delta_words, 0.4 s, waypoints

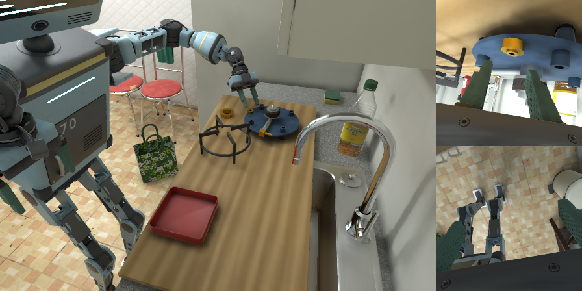R -353 404 395, 0 100 0, -41 0 -91, 110. L 123 570 1004, 29 65 -70, 92 0 39, 40. Base. Camera 669, -1 62 79, 100 2 0

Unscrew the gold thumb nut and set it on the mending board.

R right 0 L left 1 down 7 tipnear 4 cw 2 tipright 2
